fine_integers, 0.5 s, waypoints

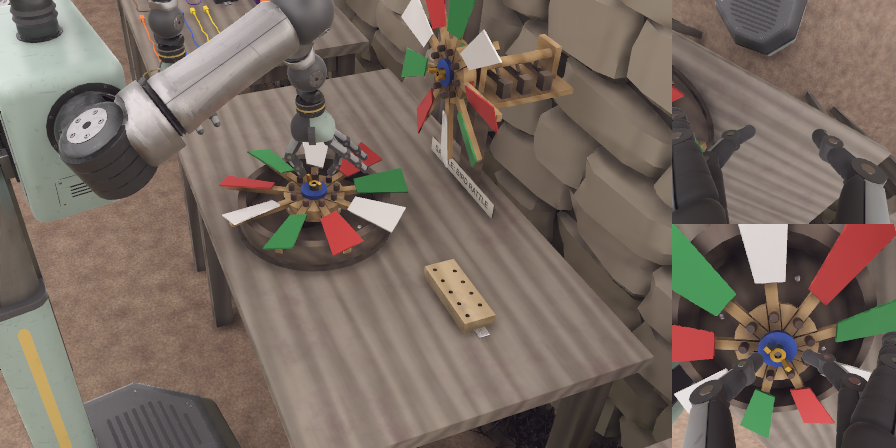R 537 -5 127, 6 -3 -100, 86 -50 7, 44, tips 0 -33 145, 23 103 129, 0 29 147, -23 103 129. L 362 322 142, 1 -6 -100, -24 97 -6, 65, tips 0 42 145, 23 -103 129, 0 -41 146, -23 -102 129. Base. Camera -103 -1148 1049, 40 66 -63, 86 -51 1
53656,-493,12746,26719,15334,620,4440,0,-3321,14486,2303,10251,12909,0,2888,14680,-2303,10276,12894,36212,32199,14172,3809,-31149,1006,6521,0,4219,14476,2303,-10284,12900,0,-4071,14647,-2303,-10231,12919,0,0,0

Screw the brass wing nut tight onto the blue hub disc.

52560,-950,12898,25412,17442,632,3292,0,-2828,14465,2303,10297,12903,0,2313,14645,-2303,10222,12890,36164,32202,14185,3807,-31154,992,6560,0,4175,14474,2303,-10278,12908,0,-4105,14649,-2303,-10197,12966,-7,-3,0
